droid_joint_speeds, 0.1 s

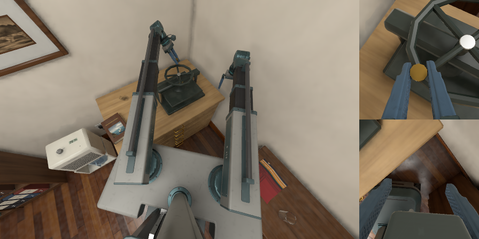R joints 1 103 108 0 -90 -1, 663 -177 928, 0 0 -100, 0 -100 0, 80. L joints 12 178 211 33 -102 71, 800 200 971, -10 -56 -82, -98 18 0, 21. Torso joints 678. Camera 23 14 1608, 43 9 -90, 21 -98 0

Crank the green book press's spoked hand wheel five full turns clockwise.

[0.00, 0.000, 0.000, 0.00, 0.00, 0.00, 0.00, -0.29, -0.030, -0.032, 0.04, 0.16, 0.25, 0.79, 0.000]
